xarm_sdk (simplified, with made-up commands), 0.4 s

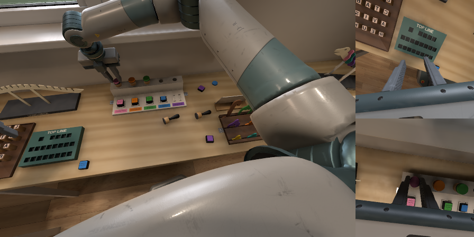R 682 77 104, 29 -7 -95, -21 -98 1, 27. L 444 401 185, 0 -1 -100, 30 -95 1, 50. Base. Camera 119 -22 548, 49 -19 -85, -35 -94 0
right.set_servo_cartesian([682.5, 76.7, 104.3, 179.6, -17.3, -11.7])
right.set_gripper_position(178)
left.set_servo_cartesian([444.4, 401.1, 185.4, 179.6, 0.0, 17.5])
left.set_gripper_position(330)
base.move(0.0, 0.0, 0.0)

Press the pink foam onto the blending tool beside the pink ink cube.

right.set_servo_cartesian([682.3, 76.3, 101.8, 179.6, -17.4, -11.7])
right.set_gripper_position(171)
left.set_servo_cartesian([444.5, 401.1, 185.4, 179.6, -0.1, 17.5])
